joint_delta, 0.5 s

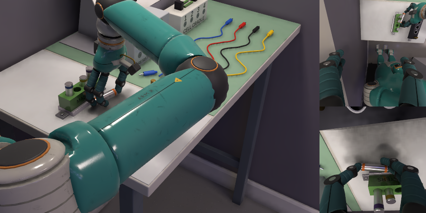R joints 106 35 -68 85 88 -88 -105, 523 25 19, 3 12 -99, -100 5 -2, 50, tips 0 -34 145, 12 25 144, -12 42 146. L joints 168 -11 101 97 -134 -115 29, 366 243 366, 0 0 -100, 0 -100 0, 126, tips 0 75 145, 12 -74 147, -12 -74 147. Torso joints 415. Camera -134 -535 612, 68 43 -59, 55 -83 3

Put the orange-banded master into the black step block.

R504521509496495490590481t500516497i500495500m500477497
